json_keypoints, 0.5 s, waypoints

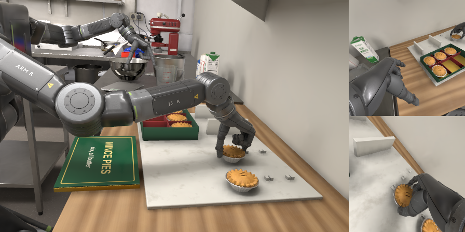R 680 -302 39, 0 0 -100, 98 20 0, 45, tips 15 6 124, 15 89 125, 6 43 68, -10 41 61, -22 40 55. L 485 274 200, -7 -42 -91, -99 16 0, 72, tips 16 12 123, 16 -106 124, 6 -44 75, -10 -40 66, -22 -39 60. Base. Camera 333 -933 375, 24 91 -33, 97 -24 7
{"right": {"points": [680.2, -301.3, 159.1, 648.2, -308.2, 39.1, 712.2, -295.4, 39.1], "thumb": [14.7, 6.0, 124.4], "index": [15.3, 89.2, 125.2], "middle": [6.1, 43.4, 68.2], "ring": [-10.3, 40.9, 61.2], "little": [-21.8, 40.3, 55.2]}, "left": {"points": [493.9, 324.6, 308.9, 440.2, 281.5, 200.4, 530.7, 267.2, 200.0], "thumb": [15.5, 12.0, 123.1], "index": [15.7, -105.5, 123.7], "middle": [6.0, -43.9, 74.7], "ring": [-9.8, -40.1, 66.5], "little": [-21.6, -39.3, 59.7]}, "base": [0.0, 0.0, 0.000]}

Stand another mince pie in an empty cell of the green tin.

{"right": {"points": [666.0, -279.0, 215.7, 642.2, -285.4, 95.7, 690.2, -273.6, 95.7], "thumb": [14.8, 10.3, 124.4], "index": [15.5, 84.9, 125.4], "middle": [6.1, 43.4, 67.9], "ring": [-10.4, 41.1, 61.1], "little": [-21.5, 40.2, 55.0]}, "left": {"points": [493.8, 324.7, 308.9, 440.3, 281.6, 200.4, 530.6, 267.2, 200.1], "thumb": [15.4, 12.1, 122.6], "index": [15.9, -105.6, 123.7], "middle": [6.0, -43.9, 74.6], "ring": [-10.0, -40.0, 66.8], "little": [-21.4, -39.3, 59.6]}, "base": [-0.1, -0.1, 0.000]}
